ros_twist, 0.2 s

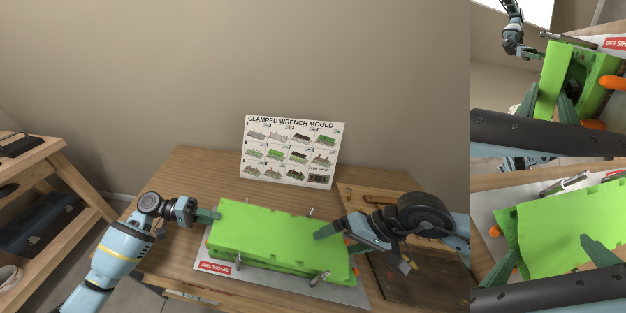R 338 -283 106, 7 44 -90, 17 88 44, 108. L 401 57 119, -17 -98 -11, 3 11 -99, 31. Base. Head 0 40. Camera 156 0 581, 77 0 -64, 0 -100 0

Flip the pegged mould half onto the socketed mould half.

right_twist: {linear: {x: 0.013, y: -0.026, z: 0.070}, angular: {x: 0.00, y: 0.00, z: 0.00}}
right_gripper: {position: 0.108}
left_twist: {linear: {x: -0.001, y: -0.001, z: 0.012}, angular: {x: 0.01, y: 0.00, z: 0.00}}
left_gripper: {position: 0.046}
cmd_vel: {linear: {x: 0.000, y: 0.000}, angular: {z: 0.00}}
head: {pan: 0.00, tilt: 0.00}
